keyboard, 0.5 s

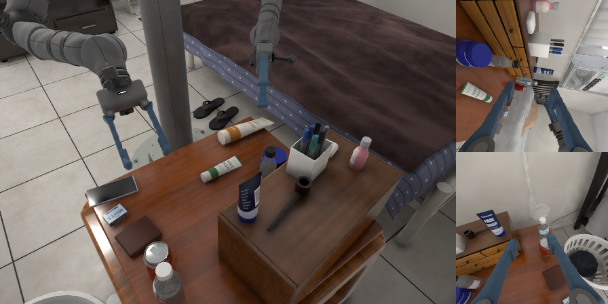R -169 493 477, 41 54 -74, -87 0 -49, 68. L 110 553 793, -8 24 -97, -7 -97 -23, 80. Camera 812, 1 71 70, 100 -1 0

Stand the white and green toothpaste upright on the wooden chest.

L> a50 f58 s35 i25 q7 j25 x12
